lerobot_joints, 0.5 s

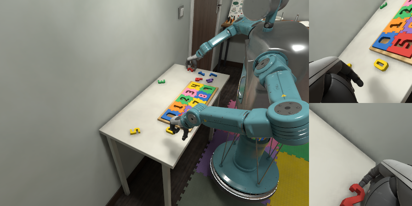R joints 71 77 -91 107 30 -50 83, 493 -446 18, 2 -1 -100, 91 -41 2, 35, tips 15 13 124, 15 82 126, 6 44 74. L joints 50 97 -62 123 81 -31 1, 412 380 107, 0 0 -100, -88 48 0, 27, tips 15 -18 124, 16 -76 126, 6 -44 74. Torso joints 235. Base. Camera 285 982 766, 29 -74 -61, -95 -31 -7
{"right_j1.pos": 70.5, "right_j2.pos": 77.2, "right_j3.pos": -90.8, "right_j4.pos": 107.0, "right_j5.pos": 30.0, "right_j6.pos": -49.7, "right_j7.pos": 83.1, "right_grip.pos": 36, "right_thumb_x.pos": 15.1, "right_thumb_y.pos": 13.2, "right_thumb_z.pos": 124.1, "right_index_x.pos": 15.4, "right_index_y.pos": 82.2, "right_index_z.pos": 125.6, "right_middle_x.pos": 6.2, "right_middle_y.pos": 43.5, "right_middle_z.pos": 74.0, "left_j1.pos": 49.7, "left_j2.pos": 97.2, "left_j3.pos": -62.0, "left_j4.pos": 123.3, "left_j5.pos": 81.2, "left_j6.pos": -30.8, "left_j7.pos": 0.7, "left_grip.pos": 28, "left_thumb_x.pos": 15.3, "left_thumb_y.pos": -18.0, "left_thumb_z.pos": 124.4, "left_index_x.pos": 15.5, "left_index_y.pos": -75.8, "left_index_z.pos": 125.5, "left_middle_x.pos": 6.1, "left_middle_y.pos": -43.5, "left_middle_z.pos": 74.1, "t1.pos": 234.9, "forward.pos": 0.0, "left.pos": 0.0, "turn_left.pos": 0.0}

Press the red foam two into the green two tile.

{"right_j1.pos": 72.8, "right_j2.pos": 79.3, "right_j3.pos": -88.9, "right_j4.pos": 110.7, "right_j5.pos": 33.8, "right_j6.pos": -53.0, "right_j7.pos": 80.0, "right_grip.pos": 34, "right_thumb_x.pos": 15.5, "right_thumb_y.pos": 14.5, "right_thumb_z.pos": 124.2, "right_index_x.pos": 15.4, "right_index_y.pos": 80.6, "right_index_z.pos": 125.6, "right_middle_x.pos": 6.2, "right_middle_y.pos": 43.5, "right_middle_z.pos": 72.9, "left_j1.pos": 49.7, "left_j2.pos": 97.2, "left_j3.pos": -61.9, "left_j4.pos": 123.3, "left_j5.pos": 81.2, "left_j6.pos": -30.8, "left_j7.pos": 0.7, "left_grip.pos": 28, "left_thumb_x.pos": 15.3, "left_thumb_y.pos": -17.7, "left_thumb_z.pos": 124.7, "left_index_x.pos": 15.5, "left_index_y.pos": -75.9, "left_index_z.pos": 125.5, "left_middle_x.pos": 6.1, "left_middle_y.pos": -43.5, "left_middle_z.pos": 74.2, "t1.pos": 234.9, "forward.pos": 0.2, "left.pos": 0.2, "turn_left.pos": 0.0}
